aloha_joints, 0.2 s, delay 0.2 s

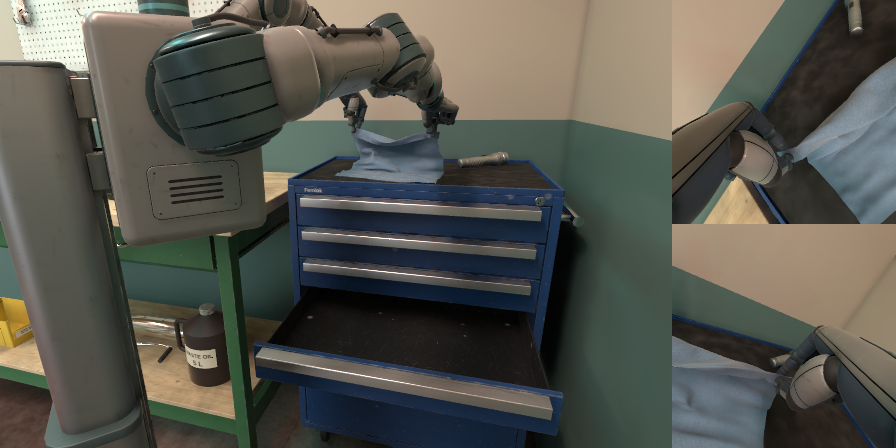R joints 104 -20 59 33 -76 -29 58, 718 253 511, 28 36 -89, 87 29 39, 0, tips 15 46 119, 17 59 122, 7 33 70, -8 29 65, -17 31 57. L joints 137 12 -34 67 38 -54 -4, 611 491 512, -17 -8 -98, -90 -40 19, 0, tips 14 -45 120, 17 -58 122, 7 -33 70, -8 -29 64, -17 -31 56. Torso joints 832. Camera -15 -597 606, 43 85 -30, 89 -46 -2
[2.396, 0.207, -0.588, 1.172, 0.672, -0.942, -0.068, 0.00, 0.014, -0.045, 0.120, 0.017, -0.058, 0.122, 0.007, -0.033, 0.070, -0.008, -0.029, 0.064, -0.017, -0.031, 0.056, 1.811, -0.342, 1.026, 0.572, -1.323, -0.511, 1.012, 0.00, 0.015, 0.046, 0.119, 0.017, 0.059, 0.122, 0.007, 0.033, 0.070, -0.008, 0.029, 0.065, -0.017, 0.031, 0.057, 0.832]

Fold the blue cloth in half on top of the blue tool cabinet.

[2.393, 0.206, -0.584, 1.184, 0.670, -0.923, -0.076, 0.00, 0.019, -0.069, 0.107, 0.021, -0.029, 0.108, 0.007, -0.032, 0.069, -0.008, -0.029, 0.063, -0.016, -0.031, 0.057, 1.797, -0.348, 1.026, 0.557, -1.313, -0.514, 0.997, 0.00, 0.019, 0.067, 0.108, 0.022, 0.029, 0.109, 0.007, 0.033, 0.070, -0.008, 0.029, 0.064, -0.016, 0.031, 0.058, 0.832]
